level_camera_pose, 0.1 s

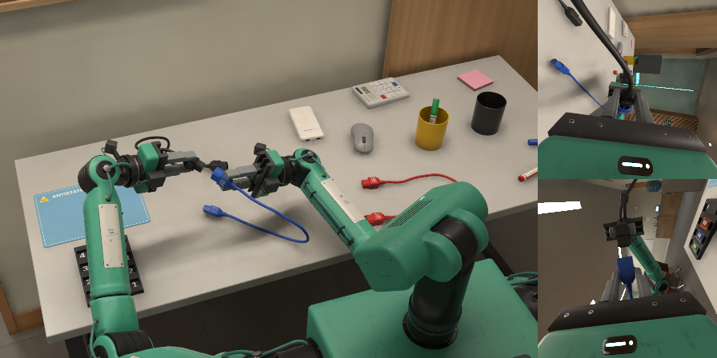R -80 1144 1214, -81 -28 -51, -34 94 2, 27. L -169 1114 1241, 81 27 52, 33 -94 -1, 27. Base. Camera 1349, 1 68 73, 100 -1 0
R480786553419472449466594502027 L458779560581527552533406499027 B500500500

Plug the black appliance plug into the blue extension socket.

R480786553419472449467594502018 L458779560581527552533406498000
